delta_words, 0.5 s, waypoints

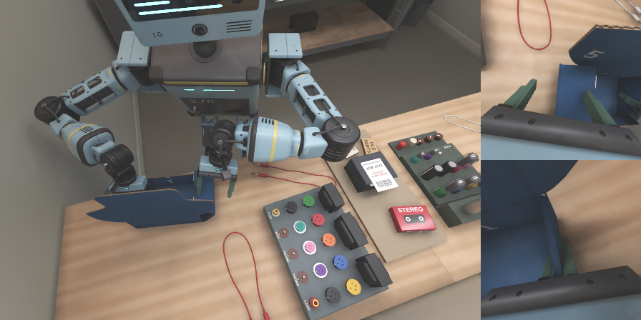R -392 770 262, 3 90 -44, -100 -1 -9, 9. L -106 680 280, -21 87 -44, -98 -21 4, 90. Base. Camera 795, -3 86 50, 100 3 0

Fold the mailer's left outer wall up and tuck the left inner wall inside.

R left 1 down 6 near 1 tipnear 1 close 9 L left 7 down 3 near 1 cw 1 tipleft 2 open 1 B500500500
